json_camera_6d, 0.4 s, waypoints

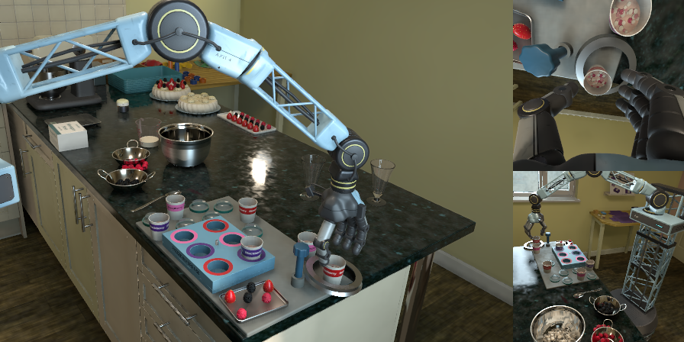R 202 200 1233, -2 91 42, 69 -29 67, 73, tips 0 -48 176, 30 47 178, 0 47 178, -30 47 178. Camera 782, 5 -91 -41
{"arm": {"position": [0.202, 0.200, 1.233], "rotation": [-0.725, -0.304, 0.618, 0.688, -0.289, 0.666], "gripper": 0.073, "thumb": [0.000, -0.048, 0.176], "index": [0.030, 0.047, 0.178], "middle": [0.000, 0.047, 0.178], "ring": [-0.030, 0.047, 0.178]}}

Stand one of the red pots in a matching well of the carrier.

{"arm": {"position": [0.199, 0.232, 1.244], "rotation": [-0.725, -0.304, 0.618, 0.688, -0.289, 0.666], "gripper": 0.073, "thumb": [0.000, -0.048, 0.176], "index": [0.030, 0.047, 0.178], "middle": [0.000, 0.048, 0.178], "ring": [-0.030, 0.047, 0.178]}}
